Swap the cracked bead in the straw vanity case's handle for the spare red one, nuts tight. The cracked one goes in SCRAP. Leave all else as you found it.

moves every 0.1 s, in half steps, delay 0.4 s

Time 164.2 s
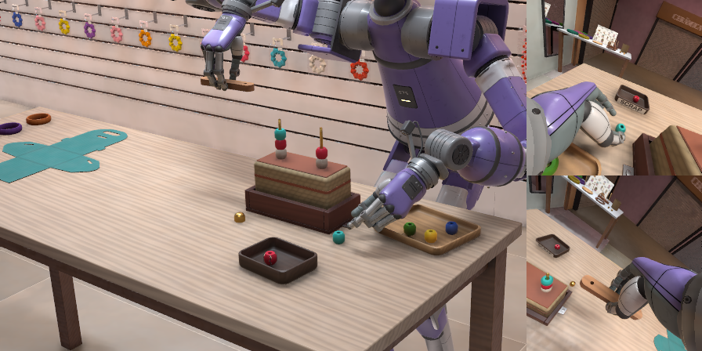C521 R476616698500600500436500423018t515531624i523563625m506563625r490543556e463583786 L536668630422560519523500597022t515479624i515427626m506457574r490460566e639661685

L475522499
L472528498
L475530499t500498500i500502500
L481528503498500501500t500497500i500504499
L488524504t500499500i500502500
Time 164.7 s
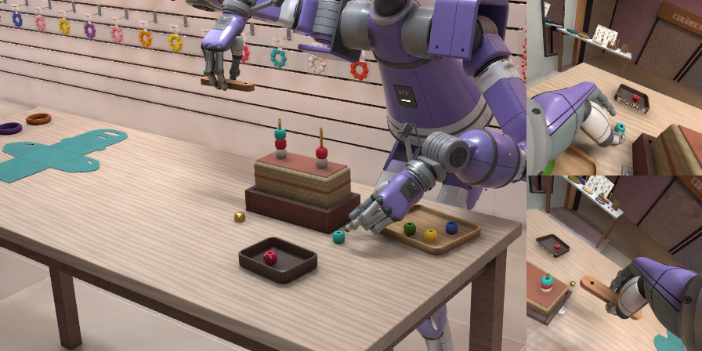C521 R476616698500600500436500423018t515531624i523563625m506563625r490543556e463583786 L533670630422560519523500597022t515479624i515427626m506457574r490460566e637663685

Lt500498500i500503500
L499504498t500494499i501507499m500500498r500500498
Lt499500500i500499500m500500501r500500501
L500500500t499498500i499503500r500500501
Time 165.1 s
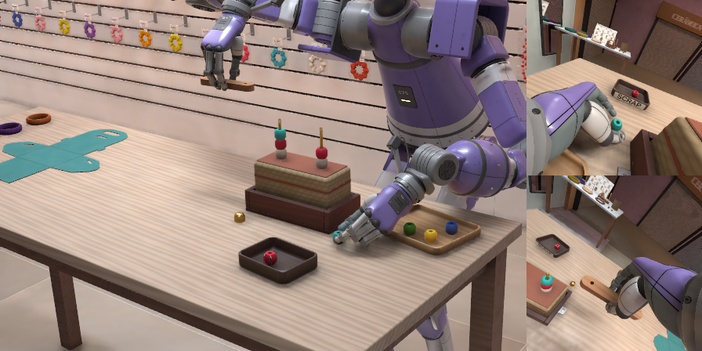C521 R476616698500600500436500423018t515531624i523563625m506563625r490543556e463583786 L529676631422560519524500597018t516477624i515430625m506457574r490460566e633666687

Lt500493501i500508501r500500501
Lt500499500i500501500
Lt501493499i501506498m500499498r500500498
Lt501489497i501510496m500500497r500500497
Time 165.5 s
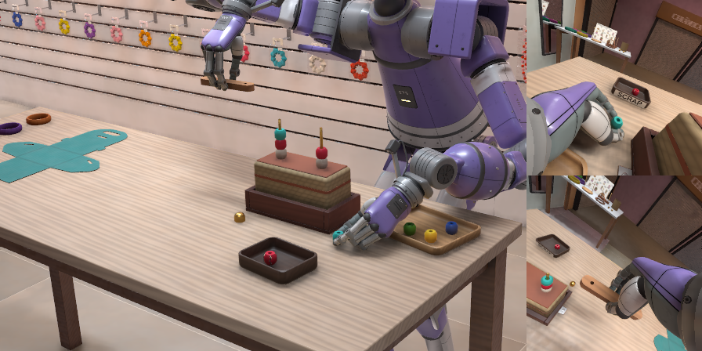C521 R476616698500600500436500423018t515531624i523563625m506563625r490543556e463583786 L529676630422560518523500597015t515475624i515432625m506457574r490460566e633666687

Lt501488497i501512497m500500497r500500497
Lm500500497r500500497
Lm500500497r500500497
Lm500500497r500500497
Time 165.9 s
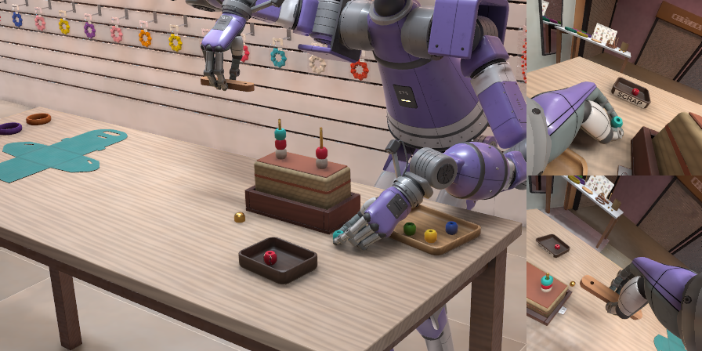C521 R476616698500600500436500423018t515531624i523563625m506563625r490543556e463583786 L529676630422560518523501597009t515470624i516437625m506456573r490460565e633666687

Lm500500497r500500497
hold
Lm500500497r500499497
hold
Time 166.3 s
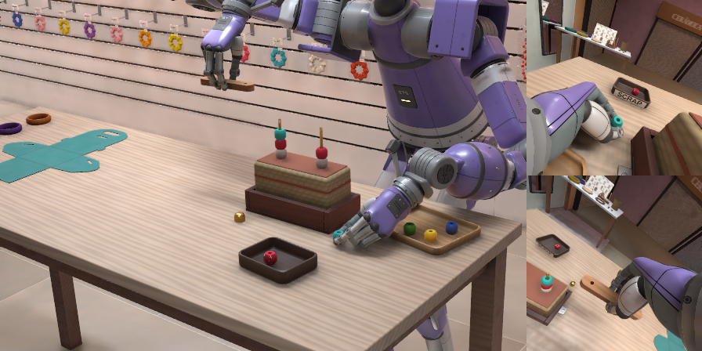C521 R476616698500600500436500423018t515531624i523563625m506563625r490543556e463583786 L529676630422560518523500597008t515470624i515438625m506456569r490460561e633666687

L500488500t500489497m500500497
L500466500r500499499
L500444500
L500432504m500499498r500499499
L498418510500504500500
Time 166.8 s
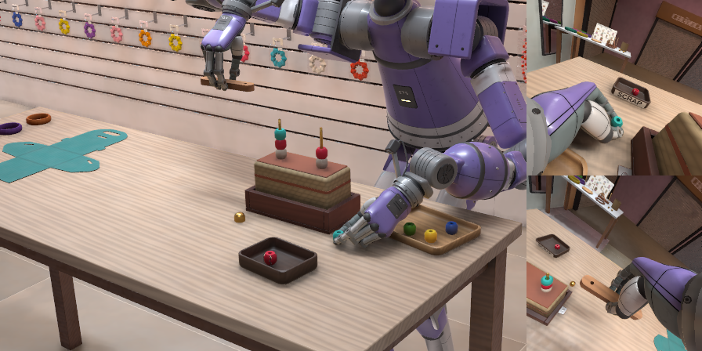C521 R476616698500600500436500423018t515531624i523563625m506563625r490543556e463583786 L529676630422560518523500597008t515470624i515438625m506456565r490459557e633666687

L496408515500508500500
L494402523502508499500
L491406536502510499500
L489414550500510500500e489468470
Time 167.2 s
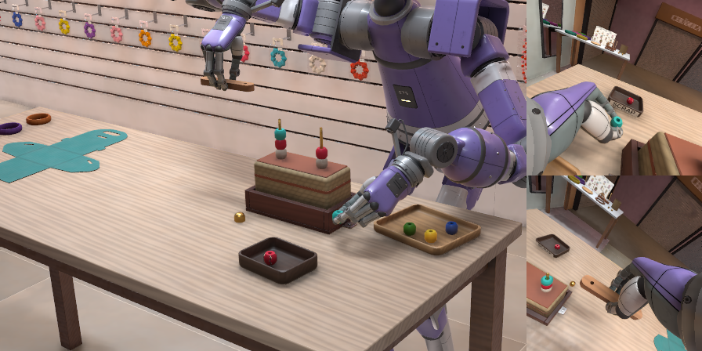C521 R476616698500600500436500423018t515531624i523563625m506563625r490543556e463583786 L529662631422560519524501597008t514470624i515438625m506455563r490458556e632662682

L488420562500510500500
L485428570500508500500
L484436575500508500500
L486450567500508500500
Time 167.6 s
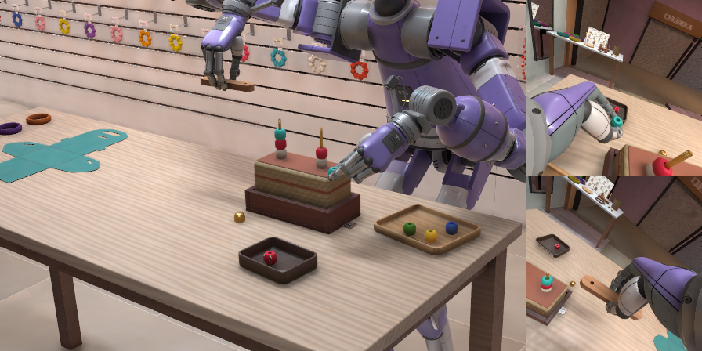C521 R476616698500600500436500423018t515531624i523563625m506563625r490543556e463583786 L527644637424560524530500595008t514470624i515438625m506455562r490457556e630657677

L490464552
L493478535
hold
L499496503
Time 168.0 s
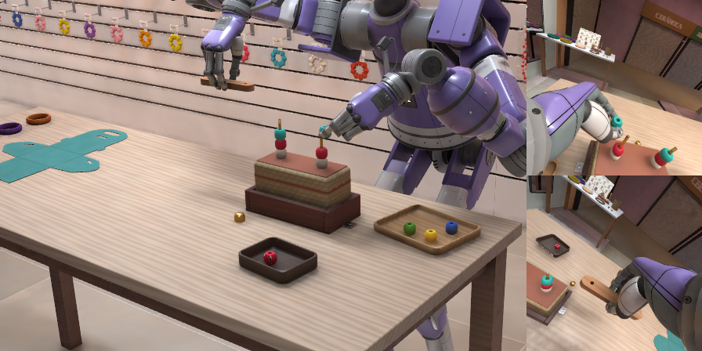C521 R476616698500600500436500423018t515531624i523563625m506563625r490543556e463583786 L524628654425560528536500593008t514470624i515438625m506455562r490457556e624651671

hold
hold
L499504498500502500500
L499508498
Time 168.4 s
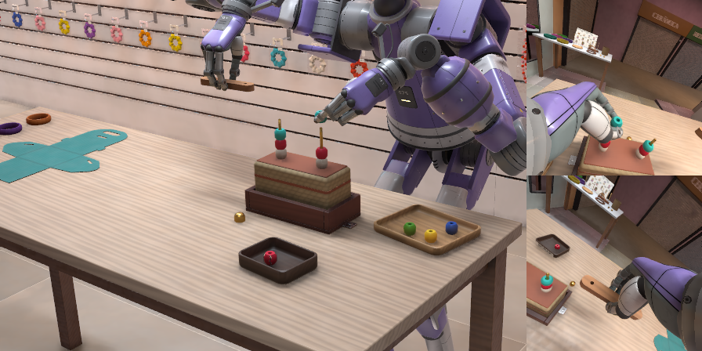C521 R476616698500600500436500423018t515531624i523563625m506563625r490543556e463583786 L523625659426560529536500593008t514470624i515438625m506455562r490457556e622650670

L499510498
L500510500
L500512500
L500512500
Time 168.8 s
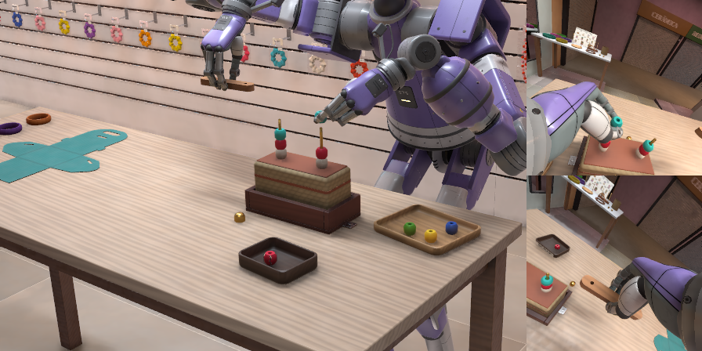C521 R476616698500600500436500423018t515531624i523563625m506563625r490543556e463583786 L523626659426560530537500593008t514470624i515438625m506455562r490457556e622650670

L500512500
L500512500
L500508500
L500504500
